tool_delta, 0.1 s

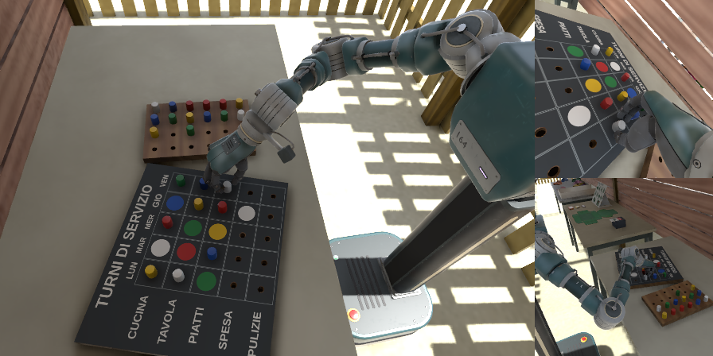R -48 664 436, -3 100 -2, -90 -4 -43, 22, tips 15 28 124, 24 65 126, 6 65 125, -10 42 56, -22 42 51. Base. Camera 715, 6 82 57, 100 -7 0

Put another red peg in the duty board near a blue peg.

R493499473500500501511t500495500i500506500m500506500r500497505l501498506
